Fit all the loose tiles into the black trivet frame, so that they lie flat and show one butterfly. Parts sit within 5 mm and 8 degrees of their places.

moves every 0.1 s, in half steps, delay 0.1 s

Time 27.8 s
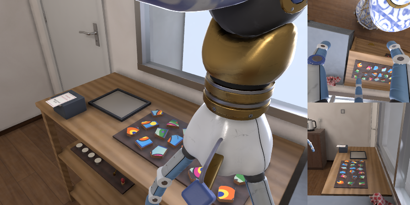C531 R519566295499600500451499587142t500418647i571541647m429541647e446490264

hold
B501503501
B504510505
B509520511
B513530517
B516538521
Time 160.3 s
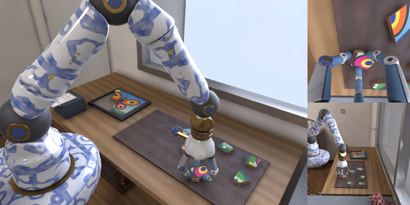C531 R533636373500600500595500532044t500471647i526515646m473515646e481512368

R495456507500496500500
R484460522500488500500
R469472544500476500500
R451486569500464500500
R436494589500454500500
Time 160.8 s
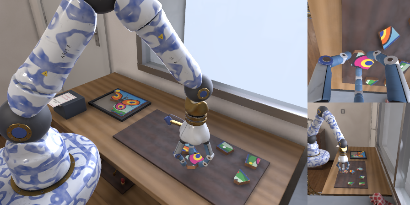C531 R526628382500600500588500548044t500471647i526515646m473515646e473506370

R428498600500446500500
R425500604500444502500
R423500605502444502500
R423500605502444500500
R423498605502444500500
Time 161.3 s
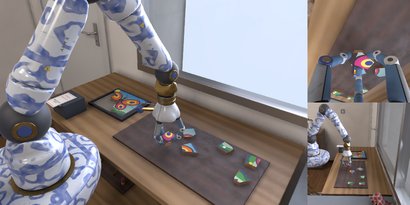C531 R508628407500600500557500582044t500471647i526515646m473515646e466503377

R423498605500444502500
R423500605500444502500
R423500605502444500500
R423498605502444500500
R425498604502446500500
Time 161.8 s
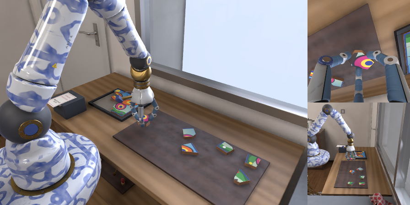C531 R487628436500600499507501600044t500471647i526515646m473515646e461504388

R425500604502446502500
R423500603502444502500
R423500603502444500500
R423500605502444500500
R425504604502446500500
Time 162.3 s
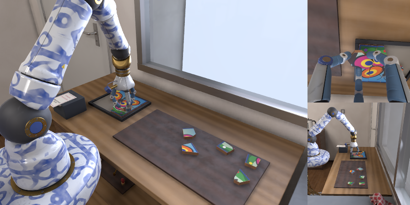C531 R465628467500600500452500588044t500471647i526515646m473515646e457513406

R428508598502448500500
R438514584502454500500
R454520564502466500500
R472520540502478500500
R487516518
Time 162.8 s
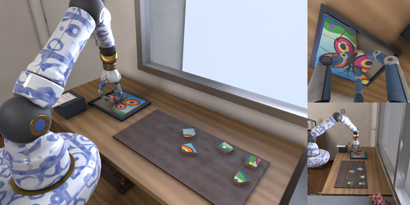C531 R450632487500600499423500564044t500471647i526515646m473515646e454525419

R495510505502498500500
hold
hold
hold
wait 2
R500502500
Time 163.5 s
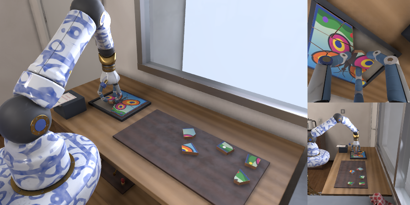C531 R449634487500600500423500563044t500471647i526515646m473515646e454526420

R500504502
R499506504i494498499
R500508502
R502508500
R504504501500498500500
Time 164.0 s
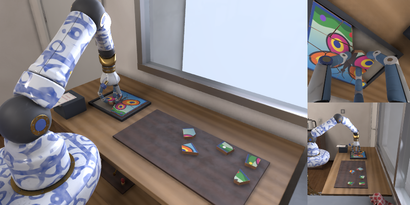C531 R449635488500600500423500563044t500471647i526516647m473515646e454527421

R504502501
hold
Rt500502499i497499499m503499499
Rt500499500i500499500m500499500
Ri501500500m499500500
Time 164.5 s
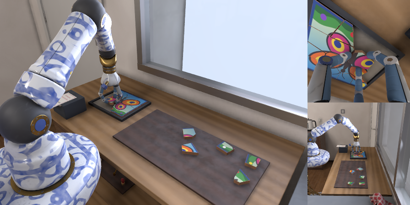C531 R450636488500600500422500563045t500471646i527516647m473516646e454528421

Rt500498500i501501500m498501500
Rt500497500i502501500m498501500
Ri502501500m498501500
Rt500497501m498501500
Rm498501500
Rt500498501m498501500
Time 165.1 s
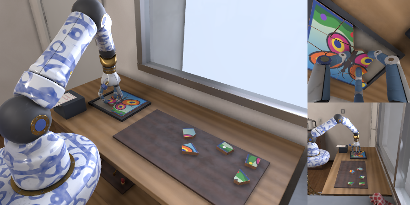C531 R450636488500600500422500563051t500468646i529517647m470517646e454528421

Rm501500500
hold
Rt500497500
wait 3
R500492500
R500482500t500501500i497498499m502499500
R505472495
